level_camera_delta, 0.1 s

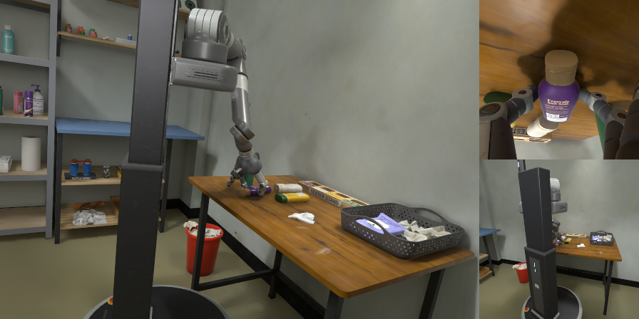R 112 385 1344, 30 90 32, -73 0 69, 58, tips 0 -43 176, 30 120 161, 0 39 177, -30 122 160. Base. Camera 1162, 3 19 98, 99 -13 0

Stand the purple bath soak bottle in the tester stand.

R502493496500500500484t500521495i500491507m500470492r500492506 B500500500
